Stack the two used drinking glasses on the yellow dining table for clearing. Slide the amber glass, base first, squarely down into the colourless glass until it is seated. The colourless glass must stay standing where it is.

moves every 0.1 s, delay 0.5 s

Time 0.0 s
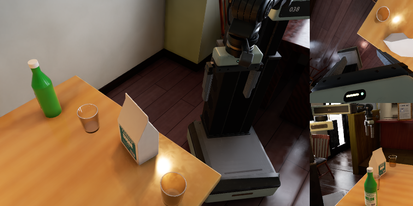C545 R552627380501600500401501489110e567560399

hold
R499500498499501500500
R497500495498503500500
R493500490496505501500
R489499485495507501500
R486499481493510502500
R483498477491512502500
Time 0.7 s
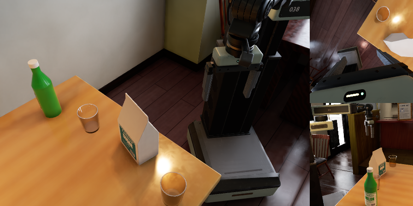C545 R552627380501600500401501489110e567560399

R480497476490513502500
R478496475489514502500
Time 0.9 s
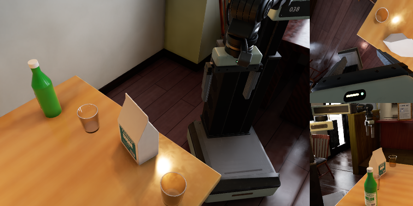C545 R552627379501600498400501491110e567560399

R478495476489514502500
R478494477490514502500
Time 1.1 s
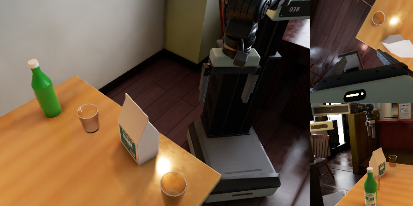C545 R549627375500600494400499497110e565560398

R476493478490513503500
R475493479490513503500
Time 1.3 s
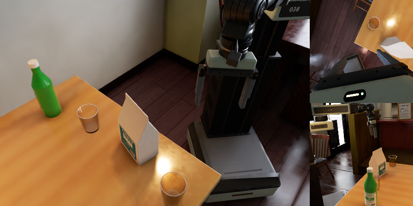C545 R545627370497599488400498507110e563560398

R476492481490512502500
R479493484491511502500
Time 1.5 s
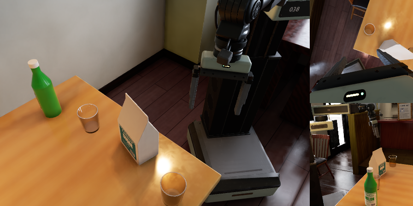C545 R540626365494598481402498517110e561560397

R483494488494509502500
R488495492496506501500
